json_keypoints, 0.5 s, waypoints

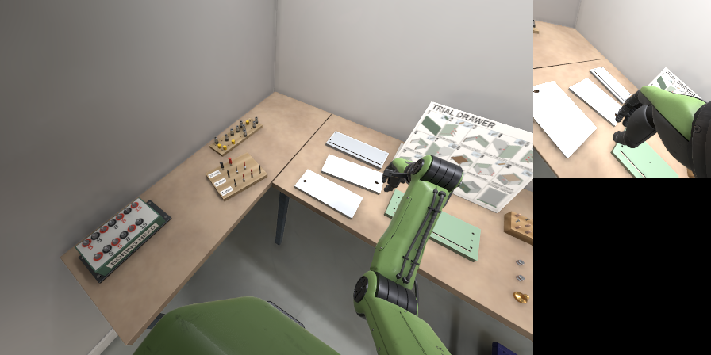R 639 -86 210, 3 1 -100, 98 20 3, 18, tips 15 31 125, 24 63 126, 6 64 125, -10 40 66. Base. Head 32 53. Camera 110 38 750, 51 32 -80, 53 -85 0
{"arm": {"points": [635.2, -87.2, 329.7, 620.8, -90.0, 209.1, 657.6, -82.6, 210.4], "thumb": [14.7, 30.7, 124.6], "index": [24.0, 62.8, 125.5], "middle": [5.9, 63.6, 125.0], "ring": [-10.2, 40.0, 66.2]}, "base": [0.0, 0.0, 0.000], "head": [0.556, 0.923]}

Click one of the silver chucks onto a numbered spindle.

{"arm": {"points": [637.6, -85.1, 328.6, 622.7, -88.2, 208.0, 659.8, -80.6, 209.2], "thumb": [14.7, 30.4, 124.7], "index": [24.0, 63.0, 125.6], "middle": [5.9, 63.8, 125.1], "ring": [-10.2, 40.0, 66.3]}, "base": [76.4, 8.2, 0.222]}
